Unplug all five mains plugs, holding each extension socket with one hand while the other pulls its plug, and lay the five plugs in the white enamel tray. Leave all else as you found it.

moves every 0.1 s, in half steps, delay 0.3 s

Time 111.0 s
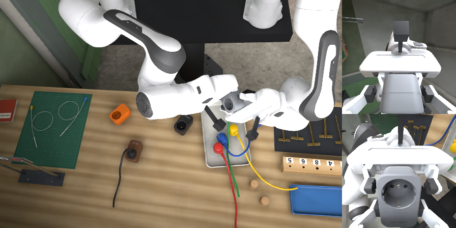C566 R524700354582547533450587501050e408670432 L525700346414450503550413498076e586652435

R415488480497506512500
R424514472493510524500
R436534465492512532500
R444544463492514534500 L500500500
R448546461490514533500
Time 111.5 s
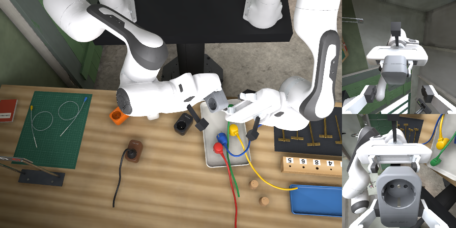C566 R506697350578556527442581502050e398663435 L525700346413450503550413498076e586652435

R454550462490514533500
R456554464490514535500 L500500500
R456556464490514535500
R460558464490514535500
R462562464490514533500
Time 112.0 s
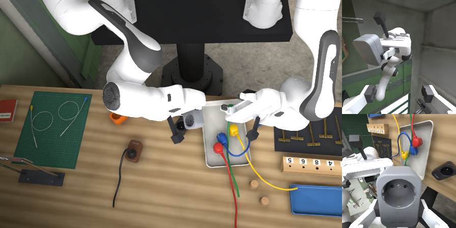C566 R492710339560579513420560506050e401660437 L525700346413450503550413498076e586652435

R466562468490514533500
R466564470488514535500
R470566469488514535500
R470568471490514535500
R473570473490514533500
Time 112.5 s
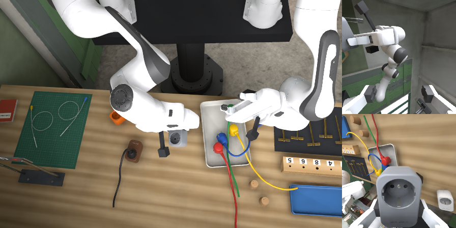C566 R482725331537593501408537512050e408661436 L525700346413450503550413498076e586652435

R479572477488514533500
R483578481490512531500e531538488
R487588487493510524500
R489590491495506516500
R498580496
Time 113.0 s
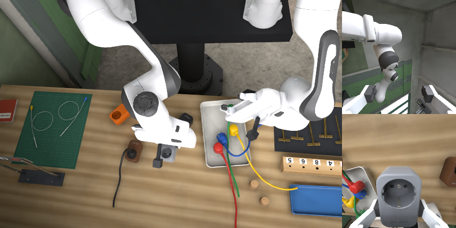C566 R474744324507599489403509523050e417669433 L525700346414450503550413498076e586652435

R502560500 Le492500500
R500542500
R502522502
R504508502
R502504500500500500514
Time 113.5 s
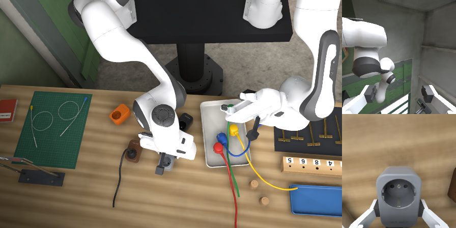C566 R472764322496599487404500527050e421679430 L525700346413450503550413498076e585652435

hold
hold
hold
hold
hold
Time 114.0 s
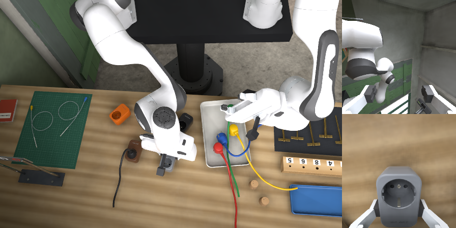C566 R472766322496599487404500526056e421680430 L525700346413450503550413498076e585652435

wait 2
R500484500
R498462500500500500482
R492432502494500500500
R484418507490500503500
R465424516480500507500
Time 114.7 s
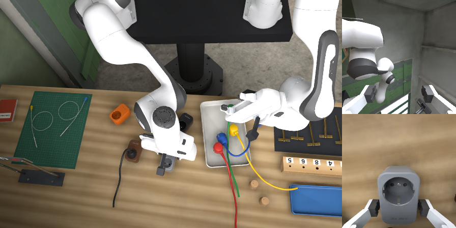C566 R472762322496599486404500526064e421677431 L525700346414450503550413498076e585652435

R445446523470502510500
R429464528466502510500
R427472528466500510500e475428549
R425480528466500510500
R423488524466500508500
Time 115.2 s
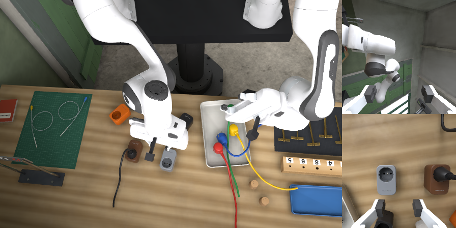C566 R461745327490593465404500527046e415654441 L525700346414450503550413498076e585652435

R433496519472500507500
R441504513478500507500
R460512502486500505500
R478514495494500502500
R492510492
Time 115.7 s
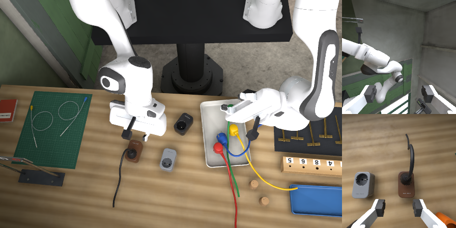C566 R442742333484578440404501527046e413643451 L525700346414450503550413498076e585652435

hold
hold
hold
hold
hold
R502500500
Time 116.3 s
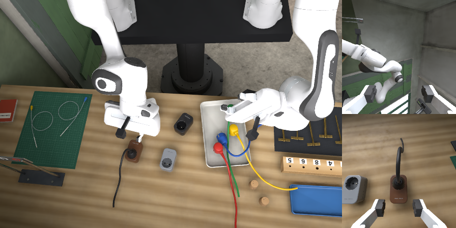C566 R439744332483577438404500527046e414644450 L525700346413450503550413498076e585652435

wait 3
R502512492500500500497
R501524482
R496538470500498500500
R492544460
R490548458
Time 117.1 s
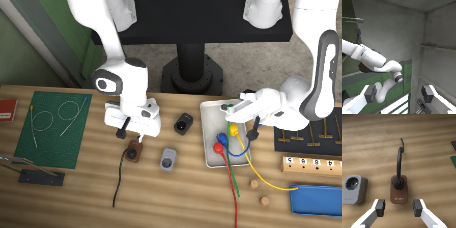C566 R440746331483577438404500527046e414646448 L525700346414450503550413498076e585652435

R490544462
R493528476
R495518490
R498508498
hold
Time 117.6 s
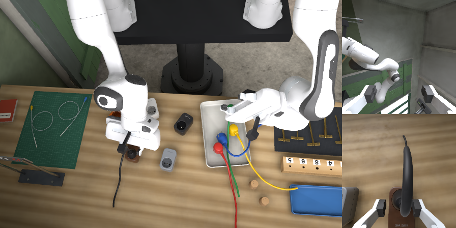C566 R438757322483577438404500527043e414657439 L525700346414450503550413498076e585652435

hold
R502504500
R500504500500500500460
R500502500500500500460
R500502500500500500460
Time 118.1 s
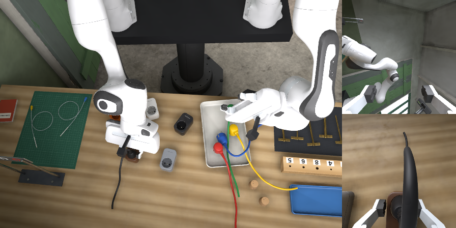C566 R437759321483577438404500526043e415658438 L525700346413450503550413498076e585652435

hold
R500502500500500500466
hold
hold
hold
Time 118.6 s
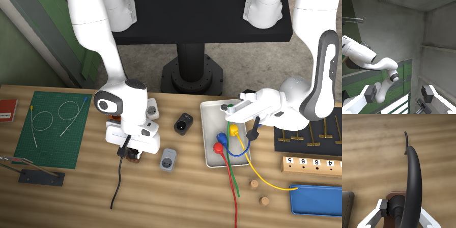C566 R437759321483576438404500526033e415658438 L525700346414450503550413498076e585652435

R500484500
R500462500
R502426500
R506404502502498496500
R516394505505494486500
R526398509507490476500
R537404510508488470500
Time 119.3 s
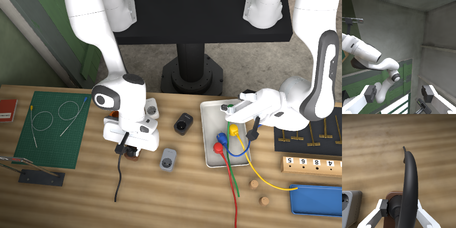C566 R438742321486577438403502525033e412651443 L525700346414450503550413498076e585652435

R547410514508486468500
R555416517508486466500e453480522
R563422519508486466500e455488516
R569428520508486466500
R577434522510486465500
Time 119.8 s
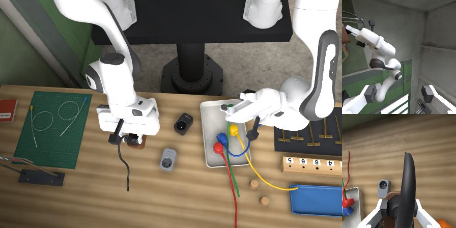C566 R449720325513581443405526516033e401642452 L525700346414450503550413498076e585652435

R581440524510486463500
R583446524508484464500
R587452526508484466500
R589458525510486465500
R593464525510486463500
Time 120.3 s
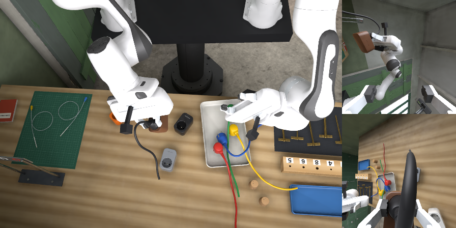C566 R472701331549575455418557506033e392642453 L525700346414450503550413498076e585652435

R595472525508486464500e482546461
R597478525508486464500
R597486523508486466500
R599498519507488472500
R597512515505492480500
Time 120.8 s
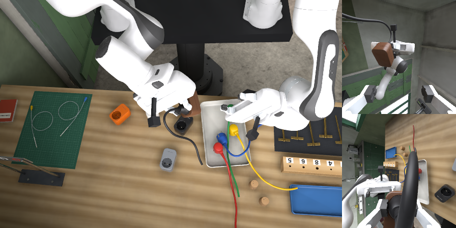C566 R498693338575558468440580502033e389651445 L525700346413450503550413498076e585652435

R585524510503496490500
R564530503 L500500500500500500460
R544526500 L500500500500500500460
R528518499 L500500500500500500460
L500500500500500500460
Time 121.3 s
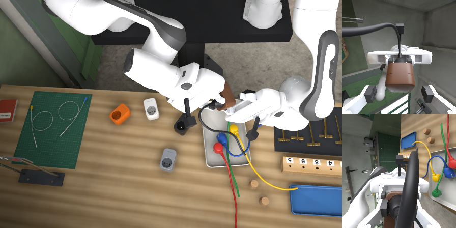C566 R520697341584549475450587502033e398662436 L525700346413450503550413498076e585652435

R504500500 L498502500500500500460
R502498502500500500500 L496500502500500500490
L498500502500500500490
L496500502500500500490
hold
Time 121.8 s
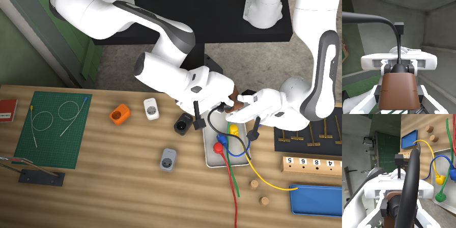C566 R522699341583549475450586502033e401664434 L525700346414450503550414498049e585652435

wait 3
R488492495
R473486489
R465482486 L500502500
R465482482
R465484480
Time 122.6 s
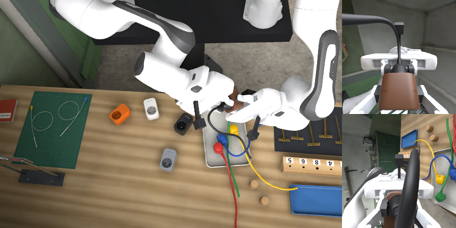C566 R521698341584549476450586501033e400663435 L524700346414450503550414498049e585652436

R463484478
R463484478 L520514501
R463484476
R463484476
R461484474
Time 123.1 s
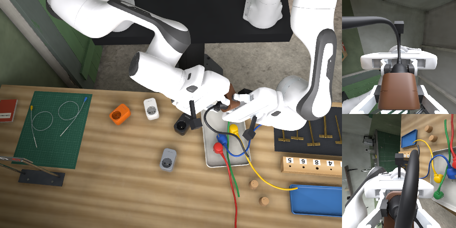C566 R519697341584549477450586501033e398663435 L522698346414449504551414498049e584652436

hold
R463484476
R463484476
R463484476
R469488482
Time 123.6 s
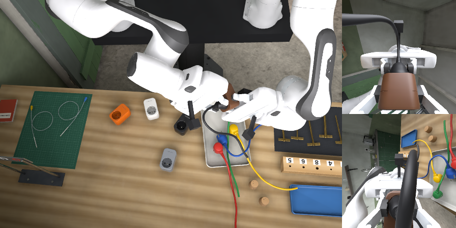C566 R518697340584549477450586501033e398663435 L522698346414449504551414498049e584652436

R494498500
R500498500
R496498498
R496500498
R494498498
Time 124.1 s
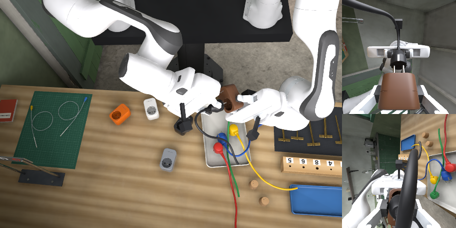C566 R512694337584549475450587502033e395662436 L525700346414450503550414498049e585652435

R490494495
R484492491
R488494493
hold
hold
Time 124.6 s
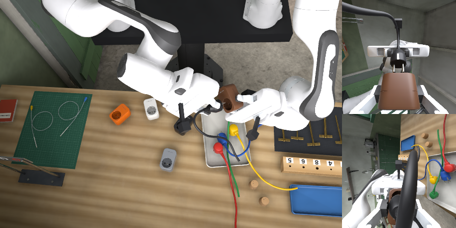C566 R510693336584549475450587502033e394662436 L525700346414450503550414498049e585652435

hold
hold
hold
hold
hold
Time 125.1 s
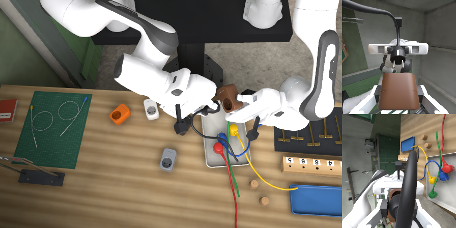C566 R509693336584549475450587502033e394662436 L525700346414450503550414498049e585652435

hold
R494510508496500502500 L518500499
R491524516494498506500 L540500498
R497540526487494515500 L562500497
R508550532479492523500 L568500498
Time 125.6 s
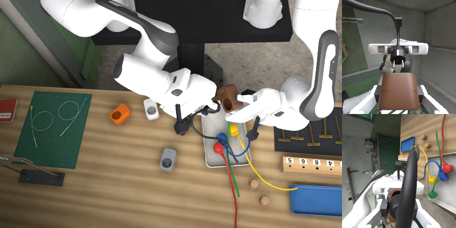C566 R509694336583549474449586501033e393662436 L526700346414450503550414498049e586652435

R512552537477490529500e519476513 L556500499
R512552535477490529500 L536500498
R512556533475490529500 L512498499
R514556533475492529500
R514552533475492529500 L500500500
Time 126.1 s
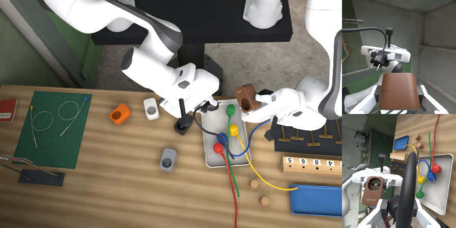C566 R510706345574561471433572482033e396656439 L540700346413450503550413498049e591653435

R512552529475492529500
R514556529475490529500
R514556529475490529500
R511556527475492527500
R511554525475492527500
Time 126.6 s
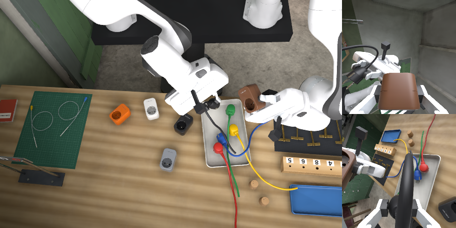C566 R514722353559571461420545461033e409649445 L541700346414450503550414498049e591653435

R511556523477492529500
R509556522477492527500
R509566520479492525500
R509578516483494521500
R507580510489498513500
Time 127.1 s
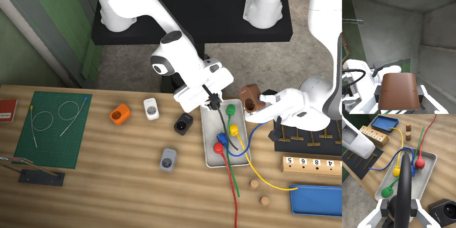C566 R517737360544575450416513447033e431647453 L541700346414450503550414498049e591653435

R504570502
R500554500
R500540500
R500520502
R500510500500500500519
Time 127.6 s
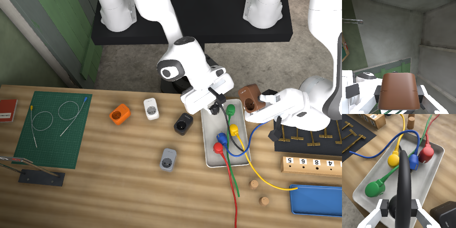C566 R518754362538574445417500444033e450656457 L541700346414450503550414498049e591653435

hold
hold
R500502500
hold
hold
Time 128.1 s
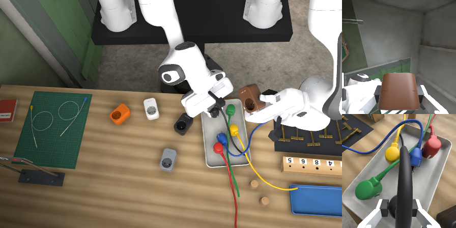C566 R518758362538574445417500444039e452658457 L541700346414450503550414498049e591653435

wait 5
R498500502
hold
R500500500
hold
R500498500
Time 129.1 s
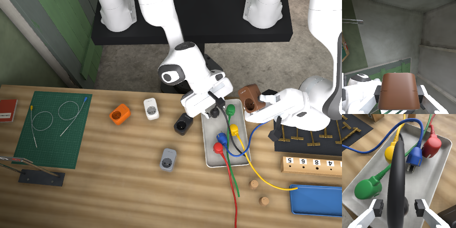C566 R518759362538574445417500444052e452658457 L541700346414450503550414498049e591653435

R496484506
R493466510500500500518
R487440515506500498500
R483424515514500495500
R482430507518500491500
R492450502521498489500
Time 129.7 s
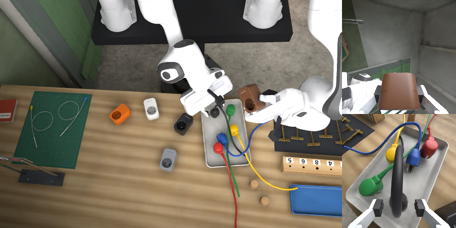C566 R516752365538575446417502444052e447652458 L541700346414450503550414498049e591653435

R494462496521498489500
R492454492525498487500e406498467
R492452492531496484500
R489448489535498482500
R487444483535498482500
